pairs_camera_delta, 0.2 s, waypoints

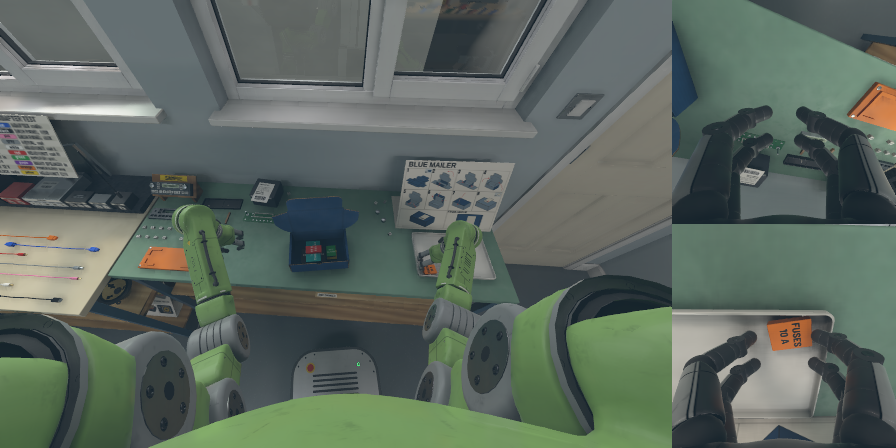R 380 159 887, 0 50 87, -100 -2 1, 60, tips 18 -38 147, 18 38 147, -18 37 146, -18 -37 147. L -376 74 809, -6 33 94, -97 20 -13, 26, tips 18 21 147, 18 -21 147, -18 -21 147, -18 21 146. Base. Camera 854, 0 -56 -83

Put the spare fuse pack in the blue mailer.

R: position x=-4 y=+0 z=+0 rotation rx=+0.1 ry=+0.1 rz=-0.1 grip=-1 thumb thumb_x=+0 thumb_y=+1 thumb_z=+0 index index_x=+0 index_y=-1 index_z=+0 middle middle_x=+0 middle_y=+0 middle_z=+0 ring ring_x=+0 ring_y=+0 ring_z=+0 | L: position x=+0 y=+0 z=+0 grip=+1 index index_x=+0 index_y=+0 index_z=+0 middle middle_x=+0 middle_y=+0 middle_z=+0 ring ring_x=+0 ring_y=+0 ring_z=+0 | base forward=+0 left=+0 turn_left=+0.0
